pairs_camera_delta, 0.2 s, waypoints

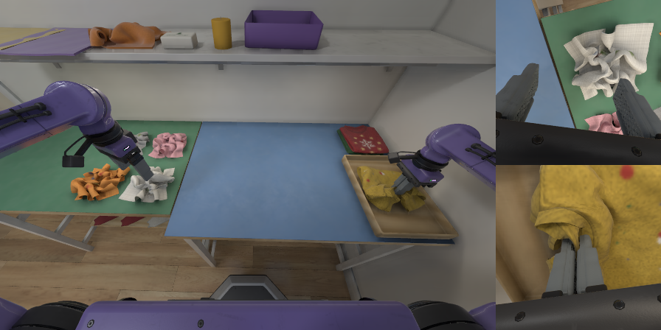R 516 85 569, 0 71 71, 4 -71 71, 6. L -332 14 488, 0 65 76, -91 -32 27, 85. Base. Head 0 50. Camera 555, 0 -64 -77

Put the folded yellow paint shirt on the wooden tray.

R: position x=-1 y=+7 z=+15 rotation rx=+2.5 ry=+0.0 rz=+0.0 grip=-2 | L: position x=+0 y=+0 z=+0 | base forward=+0 left=+0 turn_left=+0.0
